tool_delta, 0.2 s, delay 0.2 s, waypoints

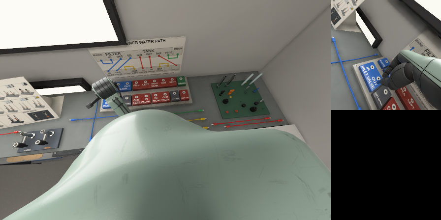R -332 585 350, -2 100 4, -61 -5 79, 0, tips 19 46 149, 22 67 150, 8 53 81, -13 50 72. Base. Camera 1641, 0 91 41, 100 0 0

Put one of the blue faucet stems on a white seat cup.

R618528500499502490500t501506499i501495498m500500500r500500500 B500500500
